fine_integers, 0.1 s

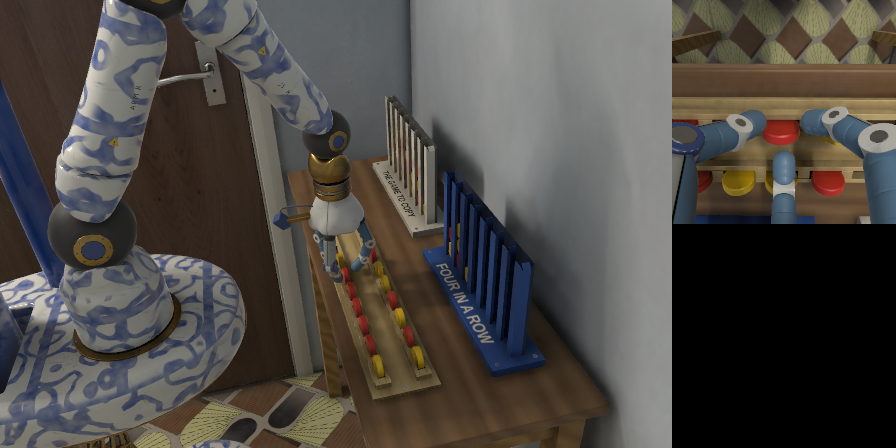R 406 84 803, 1 0 -100, 50 87 0, 31, tips 0 -23 146, 20 12 147, -20 12 147. Base. Camera 287 -728 1425, 12 83 -54, 98 -20 -9
40625,8411,80299,8058,30244,1,3075,0,-2338,14641,2024,1150,14672,-2029,1177,14660,0,0,0

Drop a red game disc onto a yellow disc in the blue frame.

40618,8344,80141,8058,30242,3,2961,0,-2098,14644,1787,1062,14678,-1786,1025,14658,18,2,1
